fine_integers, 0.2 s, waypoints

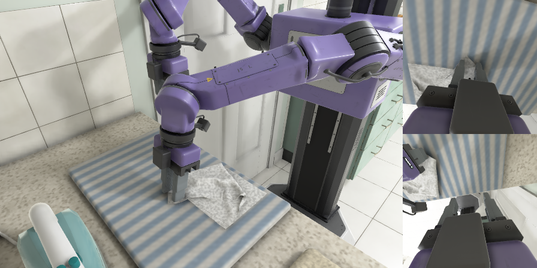R 545 -150 157, 0 0 -100, 0 -100 0, 62. L 658 -12 38, 18 0 -98, 0 -100 1, 26. Camera 887 349 459, -55 -63 -55, -74 67 -3
54456,-14978,15670,31403,18,-70,6191,65785,-1202,3760,31237,59,2837,2621

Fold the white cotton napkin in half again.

54451,-14978,15669,31402,16,-71,6191,65755,-1169,3345,31230,7,2845,2621
